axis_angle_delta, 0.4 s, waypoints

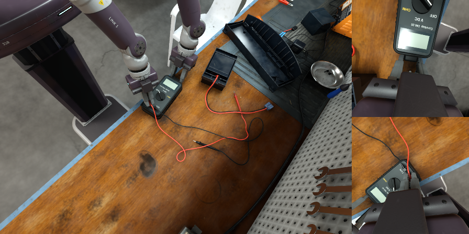R 407 111 71, 31 -12 -94, -33 -95 1, 8. L 395 290 23, 5 -34 -94, -99 -15 0, 36. Camera 672 -90 693, -22 33 -92, 74 66 6

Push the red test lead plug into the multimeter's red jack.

right position: 0.0 0.1 -0.6; rotation: -0.08 -0.81 -0.59 0.1; gripper: 0.0
left position: 0.0 0.0 0.0; rotation: -0.15 0.85 0.51 0.1; gripper: 0.0
